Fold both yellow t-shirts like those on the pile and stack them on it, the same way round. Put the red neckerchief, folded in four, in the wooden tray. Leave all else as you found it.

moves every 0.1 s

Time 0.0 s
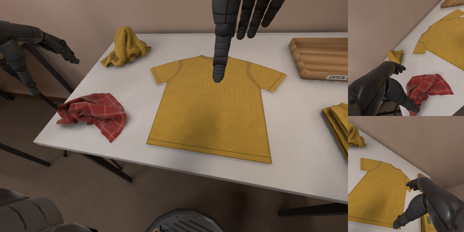C555 R521534303500600500539500592096t515488623i521606624m504606625r487607622l472604602e585497250 L428548319500600500461500408096t515512623i521394624m504394625r487393622l472396602e371551263 E524540

R501499499 L501499499
E491498
E468494
R500499498 L500498498 E435487
E401480
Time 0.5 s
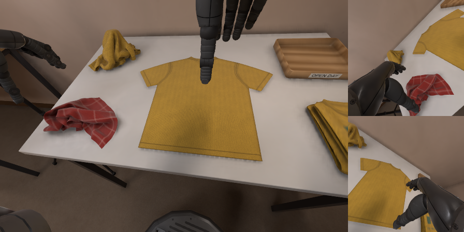C554 R513534304500600500530500595096t515488623i521606624m504606625r487607622l472604602e582497258 L419548311500600500470500405096t515512623i521394624m504394625r487393622l472396602e368551249 E518539

E374474
E358471
E356470
E368473
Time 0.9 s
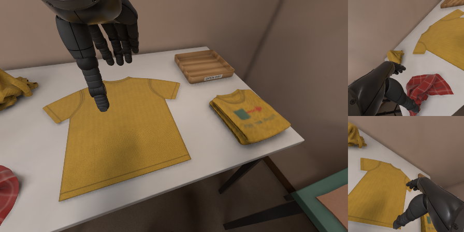C548 R473536297500600500479500598096t515488623i521606624m504606625r487607622l472604602e556498291 L388550256500600500521500402096t515512623i521394624m504394625r487393622l472396602e375553177 E487533

E393478
E429486
hold
hold
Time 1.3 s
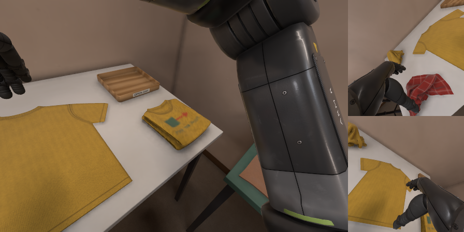C541 R450538281500600500446500584096t515488623i521606624m504606625r487607622l472604602e529501304 L385552212500600500554500416096t515512623i521394624m504394625r487393622l472396602e400555133 E466528

hold
hold
hold
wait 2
B500500507
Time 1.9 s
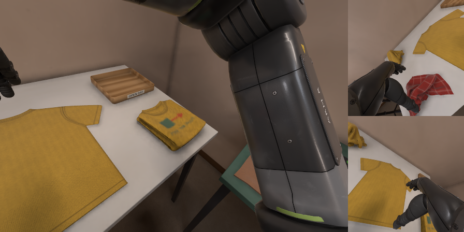C541 R449538280500600500444500583096t515488623i521606624m504606625r487607622l472604602e528501305 L386552210500600500556500417096t515512623i521394624m504394625r487393622l472396602e402555132 E465528

B500500523
B500500541
L501499499 B500500553
B500500556
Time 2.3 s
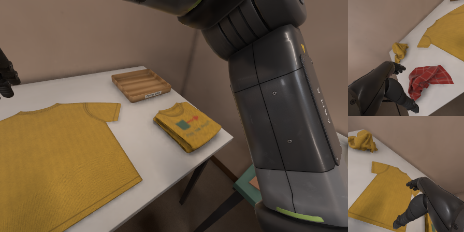C541 R449538280500600500444500583096t515488623i521606624m504606625r487607622l472604602e530501304 L386552210500600500556500417096t515512623i521394624m504394625r487393622l472396602e401555134 E465528

B500500548
B500500532
hold
hold
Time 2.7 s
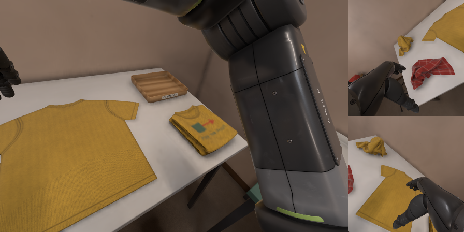C541 R449538280500600500444500583096t515488623i521606624m504606625r487607622l472604602e528501305 L386552210500600500556500417096t515512623i521394624m504394625r487393622l472396602e402555132 E465528

hold
hold
hold
hold
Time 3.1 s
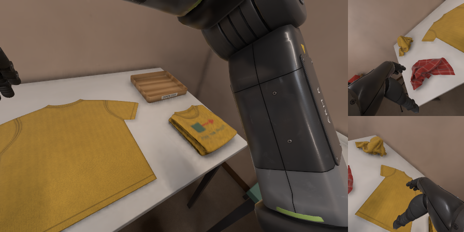C541 R449538280500600500444500583096t515488623i521606624m504606625r487607622l472604602e528501305 L386552210500600500556500417096t515512623i521394624m504394625r487393622l472396602e402555132 E465528

R502495499 L502495499
R503488499e499494498 L503488499e498496502
R503480498501500501500e500487497 L503480498501500501500e498488502
R503473497e501480495 L503473498e499480500
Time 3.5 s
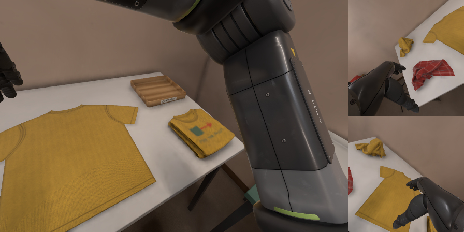C540 R448538282500600501444499583096t515488623i521606624m504606625r487607622l472604602e526504307 L384553212500600501556501417096t515512623i521394624m504394625r487393622l472396602e400559135 E465528

R503470497e501478493 L502470498e499475500
R502472500e502479493 L501472500e499474500
R500478502e502481494 L501477501e501477498
R500480501e501481495 L501479501e502479497
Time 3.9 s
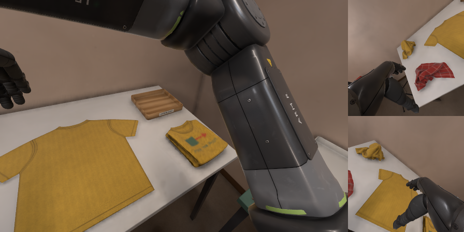C537 R443540288500600501443499582096t515488623i521606624m504606625r487607622l472604602e523508311 L380554218500600501557501418096t515512623i521394624m504394625r487393622l472396602e396560141 E465528

R501477500e502479494 L501477500e502476497
R502478499e502479494 L501477500e503476496
R502479500e502480495 L501478500e503476496
R501478501e502479494 L501477501e502475496
